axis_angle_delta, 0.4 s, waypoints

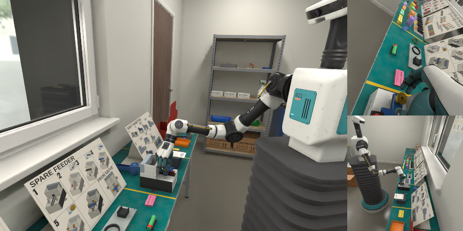R 468 -350 879, -1 -1 -100, 64 77 -1, 35, tips 15 22 124, 23 72 125, 6 71 125, -10 41 62, -21 39 57. Base. Camera 619 530 1424, -19 -94 -27, -98 19 4

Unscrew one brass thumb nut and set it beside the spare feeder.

position: 0.0 0.2 0.4; rotation: 0.00 -0.02 -1.00 45.5; gripper: 3.4; thumb: 0.0 0.1 0.0; index: 0.0 -0.1 0.0; middle: 0.1 0.0 0.0; ring: 0.0 0.0 0.3; little: 0.0 0.0 0.2
base: 0.0 0.0 0.0
